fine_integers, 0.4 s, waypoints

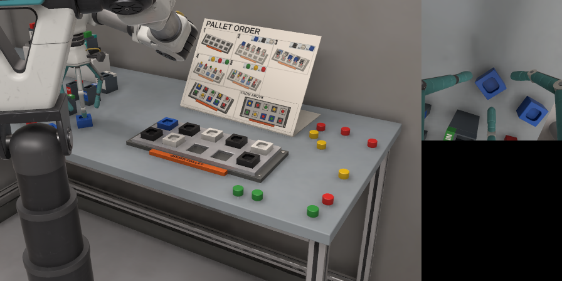R 558 -14 55, -1 0 -100, -61 79 0, 74, tips 0 -44 200, 37 21 199, -38 21 199. Base. Camera -938 -256 675, 89 -9 -45, -11 -99 -2
55805,-1413,5543,10128,-29635,30,7363,0,-4369,19982,3703,2140,19939,-3758,2129,19919,0,0,0

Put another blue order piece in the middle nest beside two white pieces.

56232,-929,5220,10867,-29477,35,7395,0,-4364,19986,3703,2118,19891,-3758,2129,19923,-88,-38,2
